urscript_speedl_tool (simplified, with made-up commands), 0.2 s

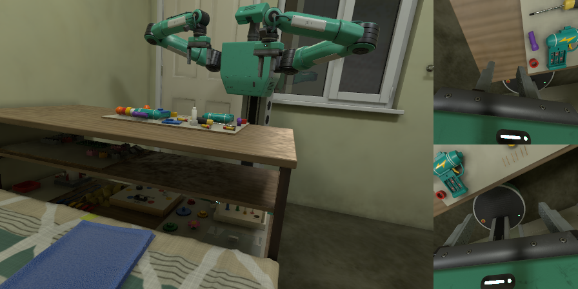R -107 -132 1294, 0 100 0, -85 0 52, 110. L 196 -76 1013, 0 100 0, -78 0 63, 39. Camera 921, 2 23 97, 100 -8 0

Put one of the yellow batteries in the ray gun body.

right: speedl(in_tool([-0.001, 0.002, 0.003, 0.00, 0.00, 0.00]), a=5)
right: rq_move(0)
left: speedl(in_tool([0.146, 0.035, 0.147, 0.00, -0.01, 1.20]), a=5)
left: rq_move(184)
